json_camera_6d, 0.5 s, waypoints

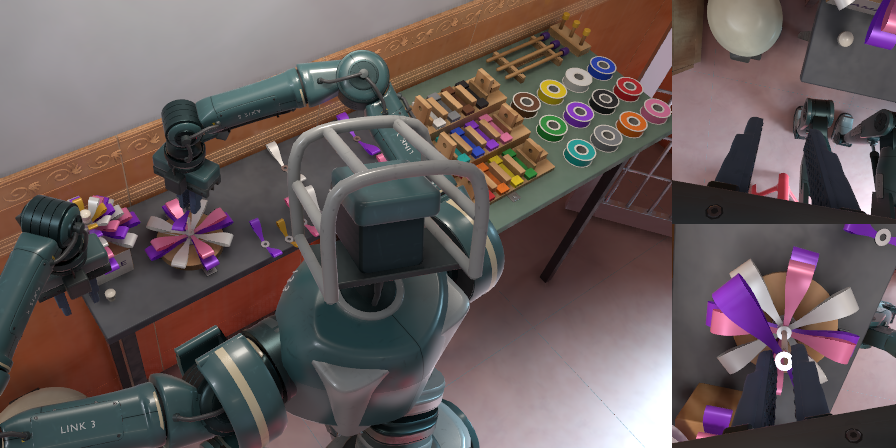R -272 -38 1311, -11 60 79, 89 42 -20, 14. L -404 120 1109, -11 60 80, 82 -40 41, 35. Base. Camera 1943, 11 -60 -79
{"right": {"position": [-0.272, -0.038, 1.311], "rotation": [0.452, -0.679, 0.578, 0.886, 0.418, -0.201], "gripper": 0.014}, "left": {"position": [-0.404, 0.120, 1.109], "rotation": [-0.566, -0.696, 0.443, 0.817, -0.401, 0.414], "gripper": 0.035}, "base": [0.000, 0.000, 0.000]}

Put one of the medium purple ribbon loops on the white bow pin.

{"right": {"position": [-0.276, -0.035, 1.308], "rotation": [0.476, -0.669, 0.571, 0.873, 0.438, -0.216], "gripper": 0.012}, "left": {"position": [-0.404, 0.121, 1.110], "rotation": [-0.567, -0.694, 0.444, 0.817, -0.401, 0.415], "gripper": 0.035}, "base": [0.000, 0.000, 0.000]}
